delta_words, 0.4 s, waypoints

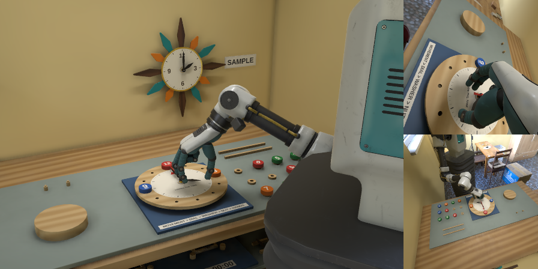R -16 510 997, 0 100 1, -98 0 -17, 45, tips 15 17 124, 24 77 126, 6 77 125, -10 41 66, -21 39 60. Base. Camera 590, 0 37 93, 100 0 0

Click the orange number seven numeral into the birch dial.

R right 121 up 1 away 14 tipnear 1 ccw 29 open 1t500500500i500500500m500500500l500500500 B500500500
